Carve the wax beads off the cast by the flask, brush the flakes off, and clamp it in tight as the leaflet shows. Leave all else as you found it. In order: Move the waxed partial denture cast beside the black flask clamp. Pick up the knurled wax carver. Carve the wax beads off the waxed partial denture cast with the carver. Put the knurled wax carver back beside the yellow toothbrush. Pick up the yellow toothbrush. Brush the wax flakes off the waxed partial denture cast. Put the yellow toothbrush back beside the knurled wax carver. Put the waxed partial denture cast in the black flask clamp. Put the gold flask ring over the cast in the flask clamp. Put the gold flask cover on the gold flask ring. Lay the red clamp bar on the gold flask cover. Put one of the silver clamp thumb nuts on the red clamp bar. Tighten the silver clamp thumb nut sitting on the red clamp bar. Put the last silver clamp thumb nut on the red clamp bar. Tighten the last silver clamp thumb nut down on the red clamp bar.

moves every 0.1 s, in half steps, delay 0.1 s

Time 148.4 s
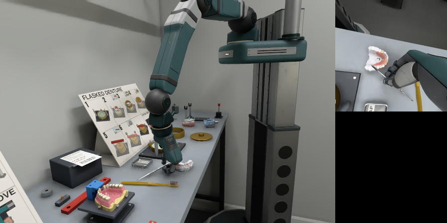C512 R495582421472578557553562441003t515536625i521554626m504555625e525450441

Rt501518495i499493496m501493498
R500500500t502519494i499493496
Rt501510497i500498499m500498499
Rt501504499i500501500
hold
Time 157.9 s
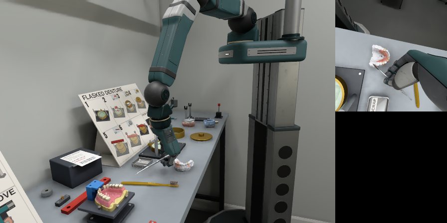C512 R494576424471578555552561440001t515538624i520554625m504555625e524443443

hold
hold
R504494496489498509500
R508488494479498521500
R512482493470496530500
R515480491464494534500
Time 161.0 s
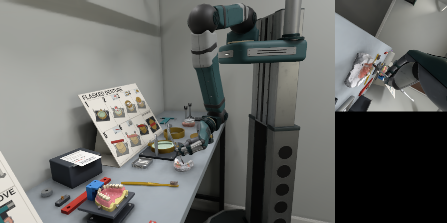C512 R507569420407531480521498402001t515538624i521553625m504554624e531465437

hold
R502504500
hold
hold
hold
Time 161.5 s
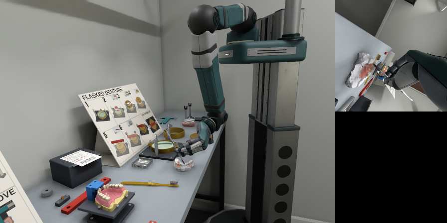C512 R507570420407531480521498402001t514538624i521553625m504554624e531466437

R500498502
R500494502
R502492504
R502494506
hold
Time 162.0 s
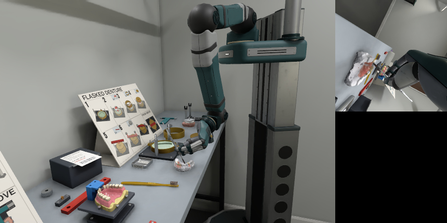C512 R507569420407532480520499402001t515538624i521553625m504554624e530465437

hold
hold
R502502498504498506500
R502504496509494511500
R502504496508496508500
hold
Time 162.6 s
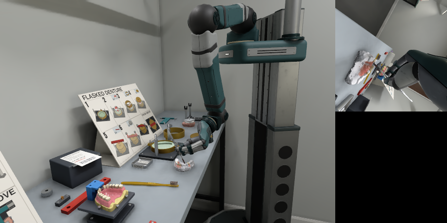C512 R507569420406528479523504403001t515538624i521553625m504554624e531465437

R500504500
R500504500
R502504500
hold
R500502500500500500500
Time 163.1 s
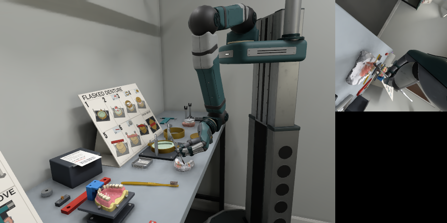C512 R507570420406527479523504403001t515538624i521553625m504554624e531466437

R500502498
hold
R500498500
R500496500
R500496498
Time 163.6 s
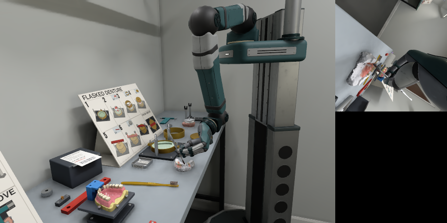C512 R507570420406527479523504403001t515538624i521553625m504554624e531466437

R502496498
R502496500
R500494504
R498494506
hold
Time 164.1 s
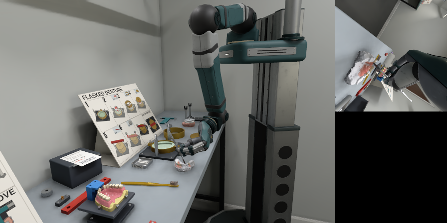C512 R507569420406527479523504403001t515538624i521553625m504554624e531465437

hold
hold
R484502505494506494500
R471504508491510489500
R478504505492508492500
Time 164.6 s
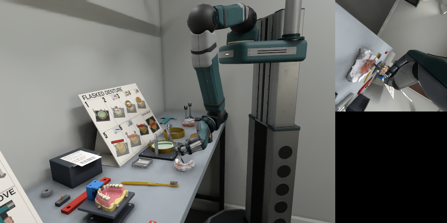C512 R504569421406530482519500402001t515538624i521553625m504554624e529465438

R490504499
R498504498
R500502498
R498502498
hold
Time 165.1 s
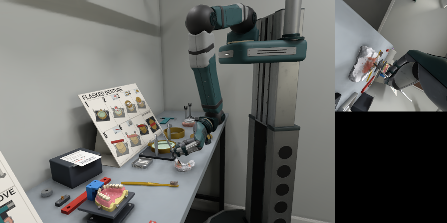C512 R503570420407532483518498402001t515538624i521553625m504554624e529465439

R500504500
R502504500
hold
R500502500
Rt501508497m500501501
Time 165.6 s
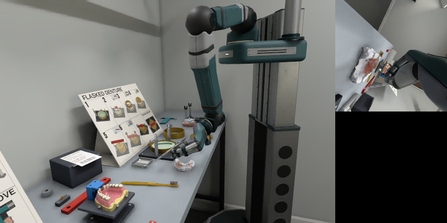C512 R503571420407532483518498402000t515542623i521551624m505549622e529466439

Rt502510497i499493497m500501502
Rt500500502i500500501m500501503
hold
Rt501500501i501500500m500502501
R500496500t501505498i500495498m500499500
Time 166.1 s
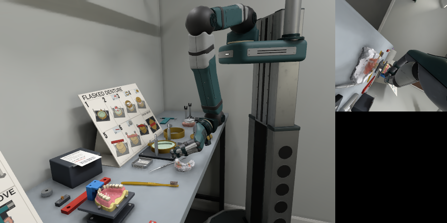C512 R503571420407532483518498402000t515541625i521552626m504551625e529466439

R500476500506500496500t501499499i500502500m500505501
R500450500515500489500t500483501i500516502m499519502
R502432504527498484500t501474501i502532501m500530500
R508426508539496478500t500472500i499523499m500522499
R513438513547492477500i499517498m500515499
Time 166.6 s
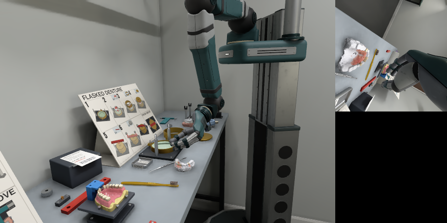C512 R504559421411545488520515403044t516518625i522577627m504578626e529441439

R515452517549488477500i499507499
R515462519549486479500
R515464519549486477500
R515466517547484477500
R515468515543484476500
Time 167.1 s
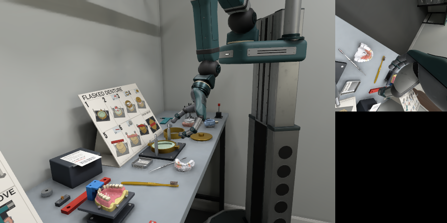C512 R509549426423563502538549421060t515509624i521584626m504584625e537411447

R511476511533488482500
R506484506523492487500
R502492504512496493500
hold
R500500500
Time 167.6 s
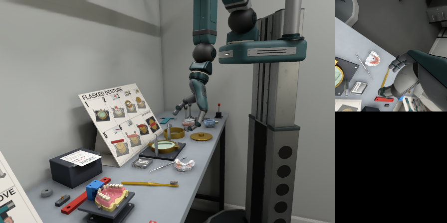C512 R511545428429570509549557434060t515509624i521584626m504584625e541403451

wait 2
Rt500498500i499502500m500497499
Rt500493501i498509501m500483492
Rt500485500i496515500m501467475
Rt500482499i495515499m502466459
Rt500486498i496512497m502479461
hold
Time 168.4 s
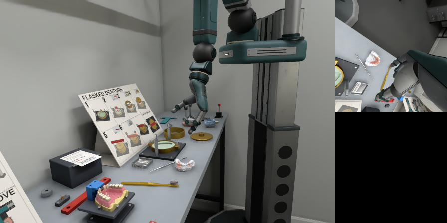C512 R511545428429570509549557434067t515492624i516601625m505547590e541403451

hold
Rm500500497
hold
Rm500500499
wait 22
R500470500
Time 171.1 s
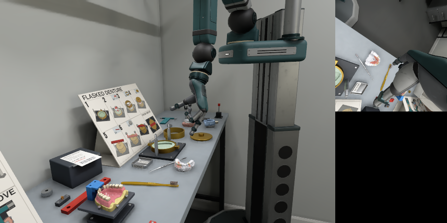C512 R511545428429570509549557434072t515487623i515606624m506543575e541403451

R500438500
R502414502
R502404504
R504400506
R509402513
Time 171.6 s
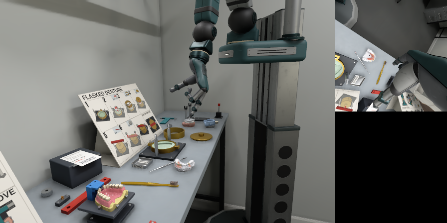C512 R511523429429570509549557434072t515487623i515606624m506543575e553386464

R524410529
R538424542500498500500
R542454544
R534482538
R517498521502500498500
